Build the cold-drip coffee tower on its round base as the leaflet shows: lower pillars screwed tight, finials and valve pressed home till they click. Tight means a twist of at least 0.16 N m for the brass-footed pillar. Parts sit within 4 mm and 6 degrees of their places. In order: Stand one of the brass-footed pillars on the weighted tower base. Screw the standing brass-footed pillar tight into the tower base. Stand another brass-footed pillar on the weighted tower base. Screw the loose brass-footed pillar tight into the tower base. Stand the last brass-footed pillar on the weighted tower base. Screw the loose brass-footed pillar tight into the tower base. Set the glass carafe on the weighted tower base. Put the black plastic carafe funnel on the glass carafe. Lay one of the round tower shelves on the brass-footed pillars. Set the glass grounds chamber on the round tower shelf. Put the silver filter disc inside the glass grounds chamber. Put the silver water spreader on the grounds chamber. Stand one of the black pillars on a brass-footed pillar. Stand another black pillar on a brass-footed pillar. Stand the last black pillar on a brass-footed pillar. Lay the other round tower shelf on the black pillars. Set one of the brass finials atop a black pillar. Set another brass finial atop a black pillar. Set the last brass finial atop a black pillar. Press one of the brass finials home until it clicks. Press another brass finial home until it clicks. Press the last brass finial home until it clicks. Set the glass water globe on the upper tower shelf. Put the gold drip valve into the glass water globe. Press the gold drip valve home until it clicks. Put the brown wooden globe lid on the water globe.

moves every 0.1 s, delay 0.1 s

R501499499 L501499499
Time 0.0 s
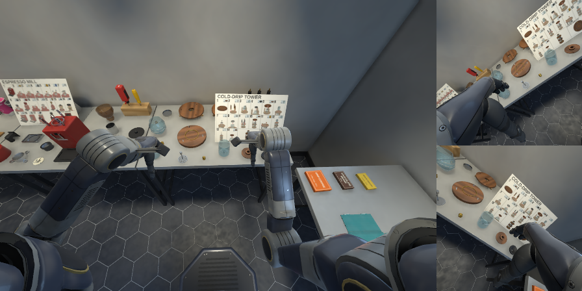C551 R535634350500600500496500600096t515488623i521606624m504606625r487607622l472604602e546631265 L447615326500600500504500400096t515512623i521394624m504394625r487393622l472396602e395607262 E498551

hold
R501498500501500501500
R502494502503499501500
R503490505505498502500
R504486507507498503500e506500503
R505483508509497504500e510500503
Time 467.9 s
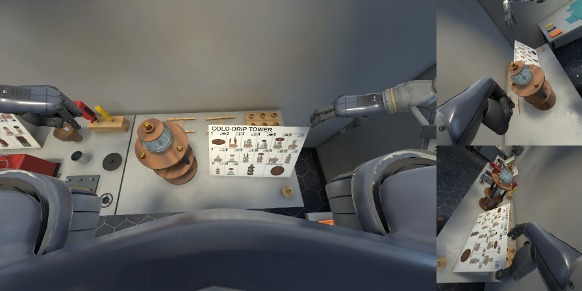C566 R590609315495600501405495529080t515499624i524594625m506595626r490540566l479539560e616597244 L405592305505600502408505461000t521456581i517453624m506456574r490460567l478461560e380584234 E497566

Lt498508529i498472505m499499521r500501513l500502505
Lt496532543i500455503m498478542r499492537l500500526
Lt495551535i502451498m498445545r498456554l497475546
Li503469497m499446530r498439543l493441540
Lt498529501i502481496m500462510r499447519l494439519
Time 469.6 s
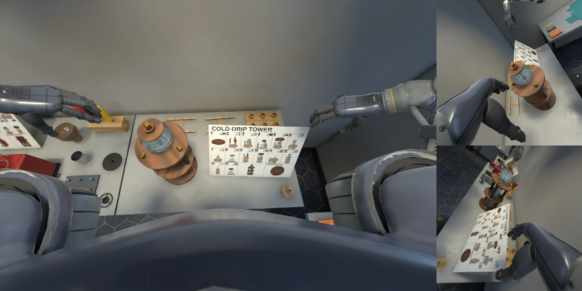C566 R590609315495600501405495529080t515499624i524594625m506595626r490540566l479539560e615597245 L405592305505600502408505461096t515512623i521398625m504394625r488393621l472396602e380584234 E497566

done
